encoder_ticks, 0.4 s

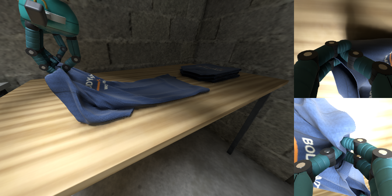R joints 115 1 -69 59 92 -75 -43, 422 283 144, -2 33 -94, -56 78 29, 0, tips 0 -9 146, 12 5 146, -12 5 147. L joints 93 82 -69 81 -86 88 -33, 554 429 151, 6 4 -100, 58 -81 0, 0, tips 0 4 144, 12 4 143, -12 -4 148. Torso joints 434. Base. Head 8 28. Camera 194 13 199, 87 12 -47, 14 -99 0
3354,2063,1262,2720,3095,1200,1557,0,0,-9,146,12,5,146,-12,5,147,3106,2979,1262,2968,1072,3047,1667,0,0,4,144,12,4,143,-12,-4,148,434,0,0,2048,2140,2367

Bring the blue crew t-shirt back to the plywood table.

3317,2027,1254,2681,3055,1279,1545,0,0,17,130,12,-14,136,-12,-16,136,3059,2982,1254,2945,1048,2984,1632,0,0,-17,131,12,15,137,-12,19,135,434,0,0,2048,2142,2367
